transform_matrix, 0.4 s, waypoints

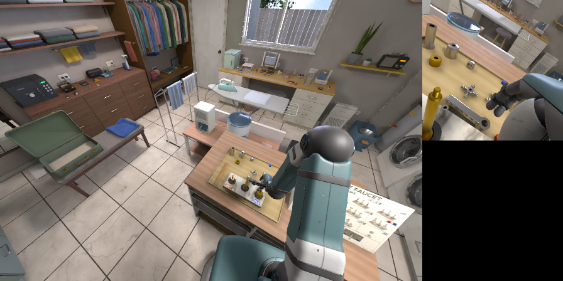R 498 45 139, 5 21 -98, 97 -24 0, 58, tips 15 10 124, 24 83 126, 6 83 125. Base. Camera 14 198 941, 66 23 -71, 32 -95 0
matrix: 0.232 0.971 0.054 0.498 0.947 -0.239 0.215 0.045 0.222 0.001 -0.975 0.139; gripper: 0.058; thumb: 0.015 0.010 0.124; index: 0.024 0.083 0.126; middle: 0.006 0.083 0.125
base: 0.000 0.000 0.000

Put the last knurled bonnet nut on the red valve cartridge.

matrix: 0.071 0.997 0.010 0.626 0.974 -0.071 0.215 0.146 0.216 -0.005 -0.976 0.125
